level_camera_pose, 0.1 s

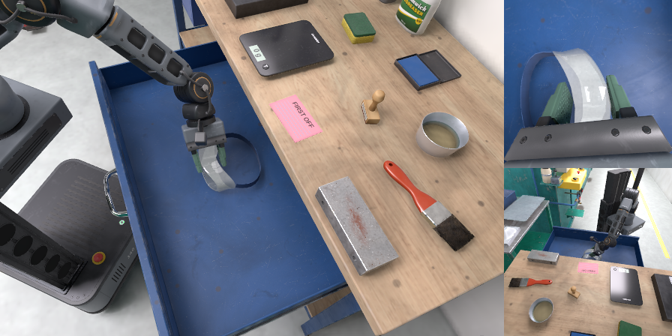R -68 735 447, 20 78 -60, -95 0 -32, 51. Camera 793, 4 86 51, 100 -5 0
R483684362520578440405500468051

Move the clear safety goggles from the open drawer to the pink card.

R483682362520578440405500468048
